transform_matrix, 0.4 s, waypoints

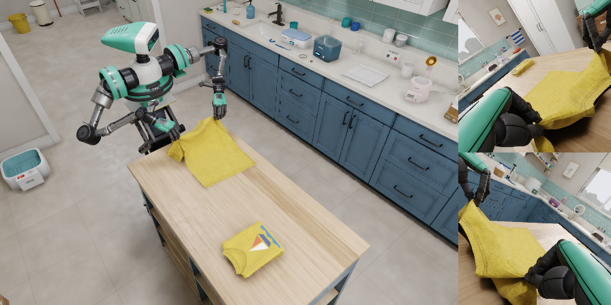R 435 -58 125, 20 27 -94, 80 50 32, 0, tips 14 51 122, 22 49 125, 3 50 127, -13 47 122, -28 49 109. L 437 198 123, 21 -27 -94, -82 48 -32, 0, tips 15 -43 125, 21 -55 127, 4 -49 127, -13 -47 122, -27 -49 109. Base. Camera 1639 -553 1200, -59 41 -69, 60 80 -5
right matrix: -0.559 0.803 0.204 0.435 0.820 0.502 0.275 -0.058 0.119 0.321 -0.940 0.125; gripper: 0.000; thumb: 0.014 0.051 0.122; index: 0.022 0.049 0.125; middle: 0.003 0.050 0.127; ring: -0.013 0.047 0.122; little: -0.028 0.049 0.109
left matrix: -0.536 -0.819 0.207 0.437 -0.835 0.477 -0.274 0.198 0.125 -0.319 -0.939 0.123; gripper: 0.000; thumb: 0.015 -0.043 0.125; index: 0.021 -0.055 0.127; middle: 0.004 -0.049 0.127; ring: -0.013 -0.047 0.122; little: -0.027 -0.049 0.109
base: 0.000 0.000 0.000

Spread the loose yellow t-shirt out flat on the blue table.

right matrix: -0.577 0.797 0.182 0.430 0.811 0.530 0.249 -0.069 0.102 0.291 -0.951 0.123; thumb: 0.022 0.088 0.095; index: 0.017 0.022 0.110; middle: 0.005 0.033 0.117
left matrix: -0.559 -0.810 0.179 0.429 -0.821 0.509 -0.259 0.183 0.119 -0.292 -0.949 0.092; thumb: 0.023 -0.091 0.093; index: 0.018 -0.025 0.111; middle: 0.005 -0.034 0.117; little: -0.028 -0.049 0.109
